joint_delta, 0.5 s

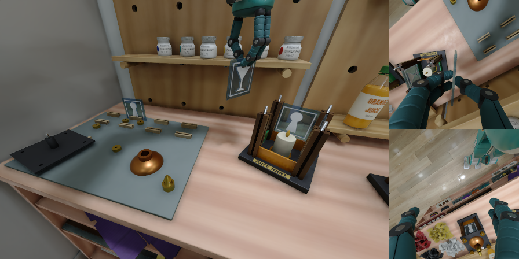R joints 112 108 -75 133 121 -98 -39, 270 -326 386, 0 0 -100, 0 100 0, 126, tips 0 -75 146, 12 74 147, -12 74 147. L joints 83 58 -54 81 -92 100 122, 540 256 275, 1 -3 -100, 14 99 -2, 0, tips 0 8 145, 12 -8 147, -12 -8 147. Torso joints 480. Base. Head 45 32. Camera 172 63 317, 60 60 -53, 71 -71 0

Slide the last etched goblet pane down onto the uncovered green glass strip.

R500500500500501500501500 L581336472284472492555500t500486493i500512495m500512495 E499500
